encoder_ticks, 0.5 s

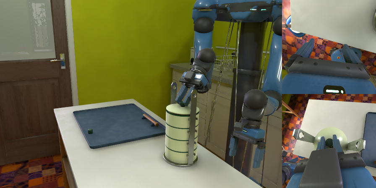R joints -30 28 103 -23 -92 25, 637 10 251, 70 -5 -71, -7 -100 0, 27. L joints 4 18 94 1 -102 158, 570 245 61, 16 -1 -99, -32 -95 -4, 94. Torso joints 670. Base. Camera 1426 502 533, -72 -65 -27, -67 74 0
1701,2363,3224,1784,1004,2334,27,2095,2249,3115,2064,887,3840,94,670,0,0,2048

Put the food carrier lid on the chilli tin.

1701,2357,3219,1783,1015,2338,40,2095,2250,3114,2064,887,3840,94,670,0,0,2048
